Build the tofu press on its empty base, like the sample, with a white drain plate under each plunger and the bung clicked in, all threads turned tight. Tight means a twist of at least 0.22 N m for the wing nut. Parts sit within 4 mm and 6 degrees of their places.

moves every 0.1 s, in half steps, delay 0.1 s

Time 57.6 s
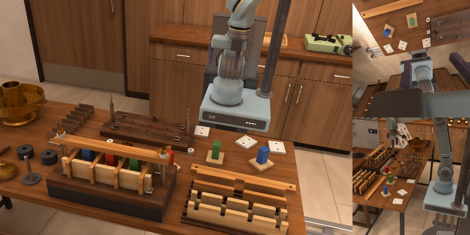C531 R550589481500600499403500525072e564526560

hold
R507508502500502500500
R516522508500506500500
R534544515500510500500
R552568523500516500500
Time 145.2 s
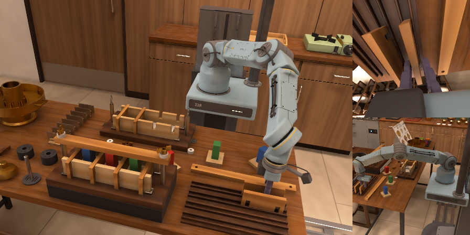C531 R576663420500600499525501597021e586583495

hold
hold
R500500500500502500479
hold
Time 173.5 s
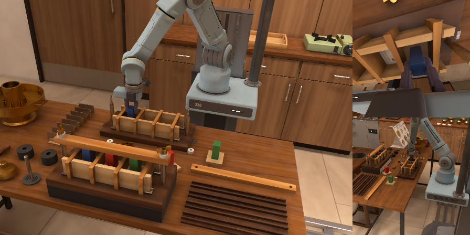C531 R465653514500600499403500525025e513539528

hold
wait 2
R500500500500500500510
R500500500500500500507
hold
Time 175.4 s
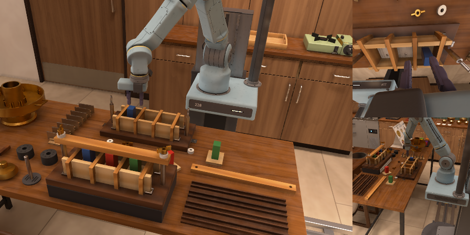C531 R473639502500600499400500504035e524532531

R568504401500450500500
R567512400500448500500e530522460
R565526404500448500500
R563538408500448500503
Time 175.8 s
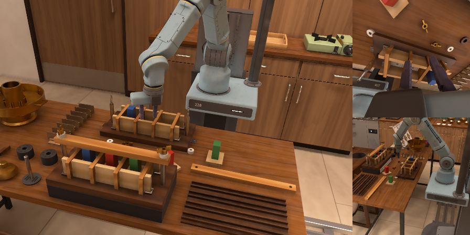C531 R487640481500600500406500466035e530535525

R553546420500454500500
R543546438500462500500
R529536458500474500500
R518522474499484498500
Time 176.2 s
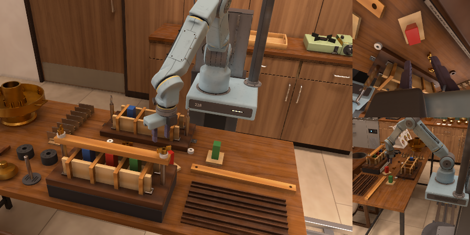C531 R498650465500600500422500438038e532543515

R508510487
hold
hold
hold
hold
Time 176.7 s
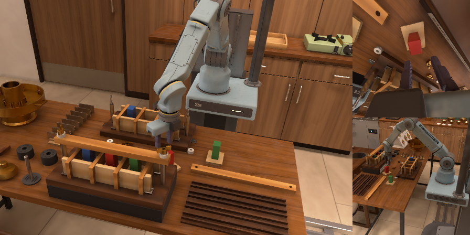C531 R499651463500600500425500434038e532546512

R510508493
R521520484
R521536482498500501500
R513546488
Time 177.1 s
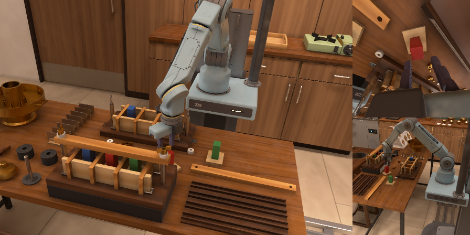C531 R502654461500600500425500434038e533547511

R504538495
R499528496
R498514497
hold
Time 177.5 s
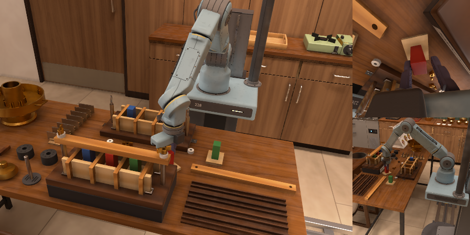C531 R503662459500600499424499434038e533552507

hold
R500498500500500500476
hold
hold
hold
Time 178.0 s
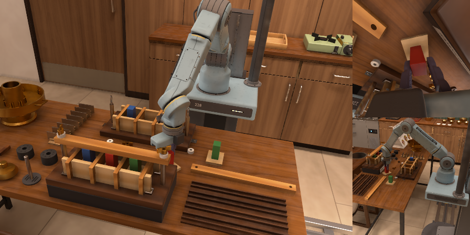C531 R503662459500600499424499434025e532552507

hold
hold
hold
hold
R500484500
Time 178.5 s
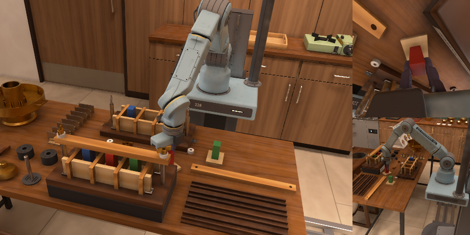C531 R503662459500600499424499434025e532552507

R500464503500504500500
R493438518500518500500
R486418535500532500500e523446540
R478402551500542500500
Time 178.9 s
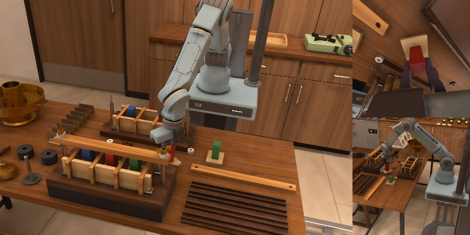C531 R502655461500600499421499439025e534548510

R477404560502546499500
R472422569503546500500
R469444576503544500500
R474470565500534500500
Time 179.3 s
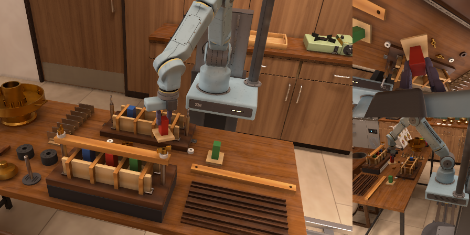C531 R497635473500600499405499468025e538534523

R477488552500526500500
R478498554500524500500
R475502566502528499500
R466506585502534499500
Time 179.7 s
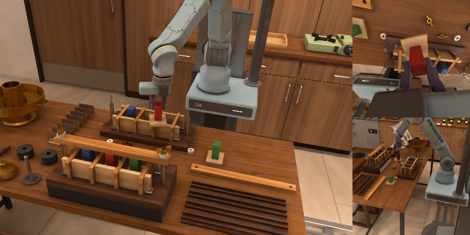C531 R492631486500600499400500490025e538529530

R459512596500540500500
R465514586500536500500e487492520
R473518568501528502500
R486520535501516502500
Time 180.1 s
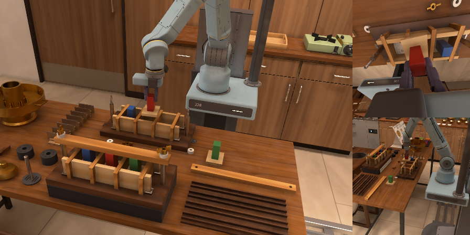C531 R484634505500600499402500518025e534526535

R494518515
R500512503
R500504500500500500500
hold
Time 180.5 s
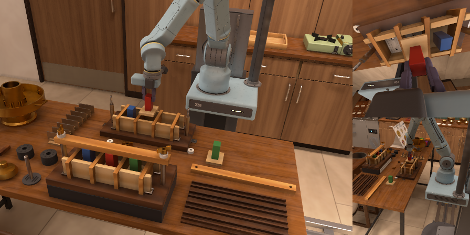C531 R483637510500600499403500525025e532527535

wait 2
R500502500
R499506498502500499500
R499510498
R500512500
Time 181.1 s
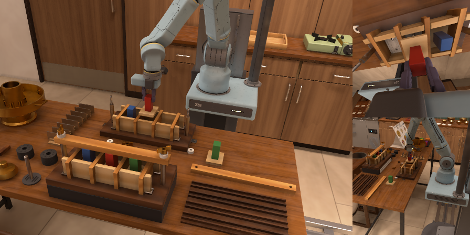C531 R482638510500600500403500525025e532528534

R501510502
R500510500
R499512498
R500512500
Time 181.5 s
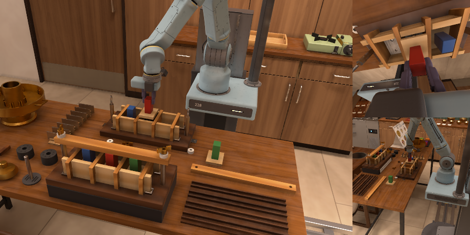C531 R482640510500600500403500525025e531529533

R500510500
R500510500
R500510500
R501510502
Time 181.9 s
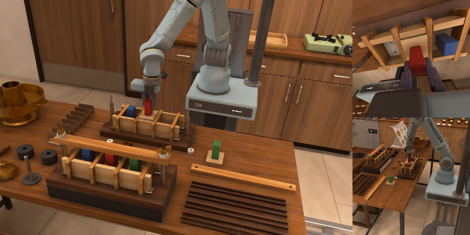C531 R482643510500600500403500525025e530530532

R501512502
R500512500
R500512500
R500510500
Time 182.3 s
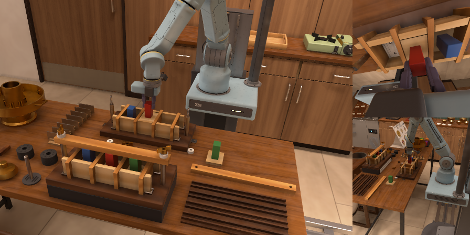C531 R482646510500600500403500525025e528531530

R500510500
R500510500
R500510500
R500510500
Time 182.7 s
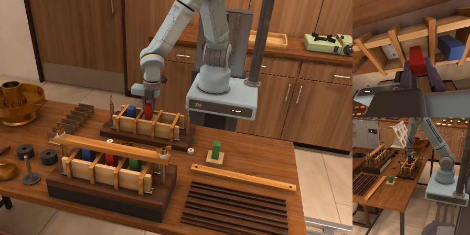C531 R482648510500600500403500525025e527532529

R500512500
R500512500
R500510500
R500510500
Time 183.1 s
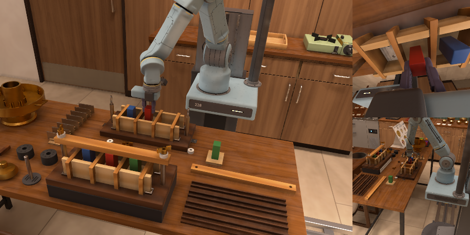C531 R482650510500600500403500525025e526533528

R500510500
R500510500
R500510500
R500512500
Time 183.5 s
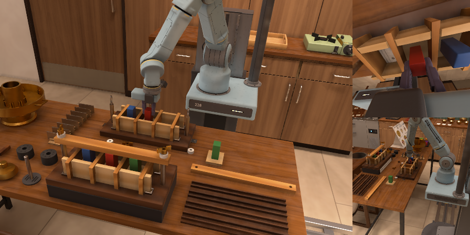C531 R482652510500600500403500525025e525535527

R500510500
R500500500
hold
hold
